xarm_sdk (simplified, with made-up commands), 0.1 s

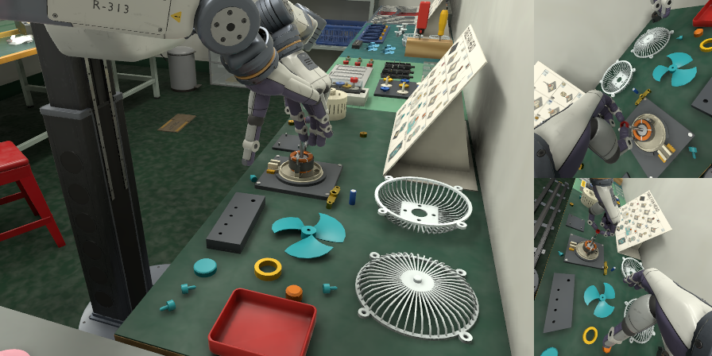R 458 -259 193, 0 -1 -100, 49 87 0, 96, tips 15 -12 123, 21 106 124, 4 106 125, -13 107 122, -28 104 102. L 432 2 130, -6 3 -100, -96 29 6, 3, tips 18 -33 106, 18 -58 108, 6 -44 67, -10 -41 60, -22 -41 54. Base. Camera 628 -820 459, -28 83 -48, 95 32 0
right.set_servo_cartesian([458.2, -258.8, 193.1, -179.7, 0.3, 150.5])
right.set_gripper_position(850)
right.move_thumb(15.0, -12.0, 123.1)
right.move_index(21.1, 105.7, 124.2)
right.move_middle(4.0, 106.3, 125.3)
right.move_ring(-12.5, 106.7, 121.6)
right.move_little(-28.1, 104.4, 102.2)
left.set_servo_cartesian([431.6, 2.0, 129.7, 176.4, 0.9, -106.7])
left.set_gripper_position(24)
left.move_thumb(17.7, -33.3, 106.2)
left.move_index(18.2, -58.5, 108.1)
left.move_middle(6.2, -43.6, 67.4)
left.move_ring(-9.8, -41.4, 60.3)
left.move_little(-21.7, -40.6, 54.4)
base.move(0.0, 0.0, 0.0)

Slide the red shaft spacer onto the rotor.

right.set_servo_cartesian([458.2, -258.9, 193.0, -179.7, 0.3, 150.5])
left.set_servo_cartesian([431.9, 3.0, 129.3, 175.5, 1.4, -106.7])
left.set_gripper_position(3)
left.move_thumb(17.2, -34.4, 105.2)
left.move_index(18.6, -55.1, 107.0)
left.move_middle(6.1, -43.7, 67.2)
left.move_ring(-9.8, -41.4, 60.5)
left.move_little(-21.4, -40.6, 54.4)
base.move(0.0, 0.1, 0.0)
